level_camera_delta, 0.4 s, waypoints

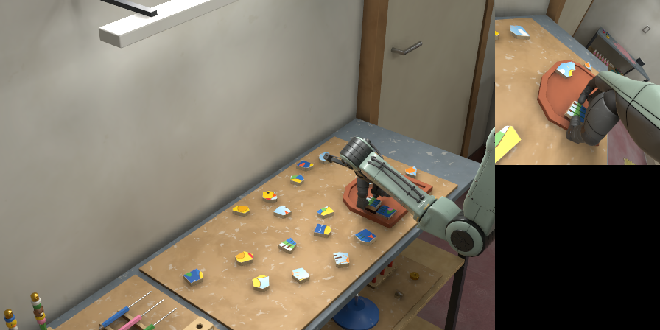R 326 1187 1627, 0 100 0, 68 0 73, 19, tips 22 30 129, 23 82 130, 8 54 76, -14 52 68. Base. Camera 1227, -1 54 84, 100 2 0

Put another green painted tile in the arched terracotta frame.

R500511498500500500485t500505498i501494498m500500500r500500500
